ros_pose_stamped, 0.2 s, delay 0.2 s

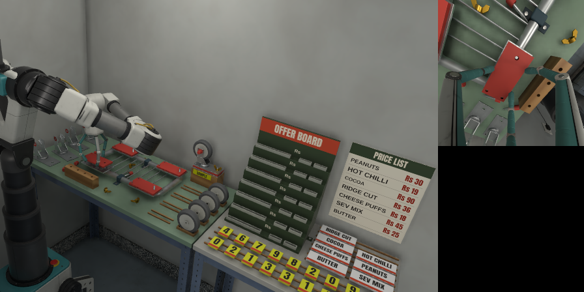R 349 -64 66, 0 0 -100, -100 -2 0, 76, tips 0 -50 200, 36 22 199, -35 21 199. Base. Camera -736 -1220 981, 81 38 -45, 49 -86 13
pose: {position: {x: 0.3489, y: -0.0644, z: 0.0656}, orientation: {x: 0.713, y: -0.701, z: 0.000, w: 0.003}}
gripper: {position: 0.0759}
thumb: {thumb_x: 0.0000, thumb_y: -0.0502, thumb_z: 0.1995}
index: {index_x: 0.0357, index_y: 0.0219, index_z: 0.1991}
middle: {middle_x: -0.0353, middle_y: 0.0211, middle_z: 0.1991}
base: {forward: 0.0000, left: 0.0000, turn_left: 0.000}

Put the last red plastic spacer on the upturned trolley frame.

pose: {position: {x: 0.3486, y: -0.0653, z: 0.0465}, orientation: {x: 0.713, y: -0.701, z: 0.000, w: 0.003}}
gripper: {position: 0.0609}
thumb: {thumb_x: 0.0000, thumb_y: -0.0340, thumb_z: 0.1981}
index: {index_x: 0.0327, index_y: 0.0109, index_z: 0.1980}
middle: {middle_x: -0.0329, middle_y: 0.0104, middle_z: 0.1981}
base: {forward: 0.0001, left: -0.0001, turn_left: 0.000}
